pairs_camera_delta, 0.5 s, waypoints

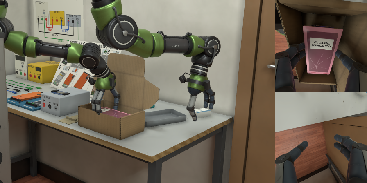R 231 70 1350, 19 86 48, 67 -47 58, 68, tips 0 -43 145, 12 42 146, -12 42 146. L -119 76 1472, 4 98 18, 65 -17 74, 74, tips 0 45 145, 12 -46 146, -12 -46 147. Base. Camera 494, 3 -97 -24

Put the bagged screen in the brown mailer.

R: position x=+0 y=+0 z=+0 rotation rx=-0.1 ry=+0.0 rz=+0.0 grip=+1 thumb thumb_x=+0 thumb_y=+0 thumb_z=+0 | L: position x=+1 y=+45 z=+14 rotation rx=-0.4 ry=+0.0 rz=+0.0 grip=-15 thumb thumb_x=+0 thumb_y=-17 thumb_z=-2 index index_x=+0 index_y=+16 index_z=-1 middle middle_x=+0 middle_y=+15 middle_z=-1 | base forward=+0 left=+0 turn_left=+0.0
